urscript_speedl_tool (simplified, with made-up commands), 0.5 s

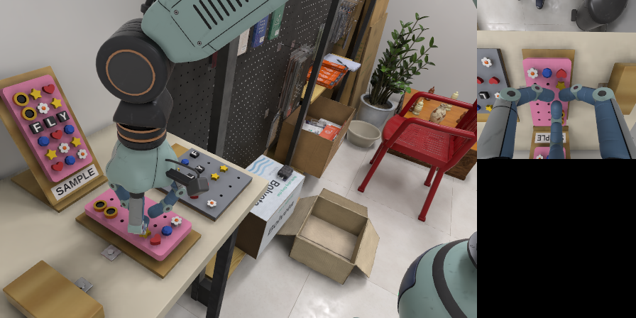R -87 401 352, 0 100 -1, -86 0 -51, 9, tips 0 -12 133, 11 6 133, -11 7 132. Base. Camera 464, 9 60 79, 99 -15 0

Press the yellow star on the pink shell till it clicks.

speedl(in_tool([0.017, 0.006, 0.029, 0.00, 0.00, 0.02]), a=5)
rq_move(247)
set_thumb([0.000, 0.003, 0.000])
set_index([-0.005, -0.002, 0.000])
set_middle([0.005, -0.002, 0.001])
set_base([0.000, 0.000, 0.000])
